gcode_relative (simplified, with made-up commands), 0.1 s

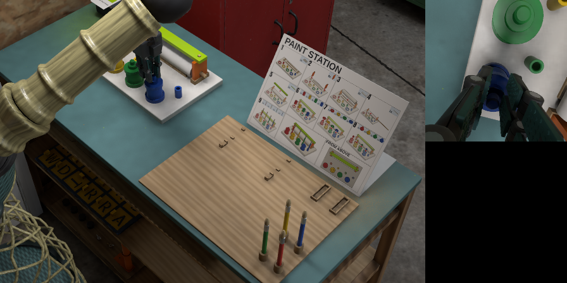R 668 -10 119, 0 0 -100, 100 7 0, 21. Base. Camera -153 -1259 1407, 44 51 -73, 76 -65 0

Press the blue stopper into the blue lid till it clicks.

G91 G1 X0.3 Y-0.1 Z0.9 A0.0 B0.0 C0.0 S34.8
